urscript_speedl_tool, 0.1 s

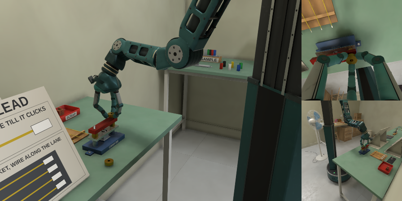R -145 410 1000, 8 100 1, 93 -7 35, 23, tips 0 -20 152, 17 10 152, -17 10 152. Base. Camera 514, 0 34 94, 100 -1 0

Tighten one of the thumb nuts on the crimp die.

speedl(in_tool([0.001, 0.000, -0.004, 0.05, -0.16, 2.04]), a=5)
rq_move(241)
set_thumb([0.000, 0.000, 0.000])
set_index([0.000, 0.000, 0.000])
set_middle([0.000, 0.000, 0.000])
set_base([0.000, 0.000, 0.00])
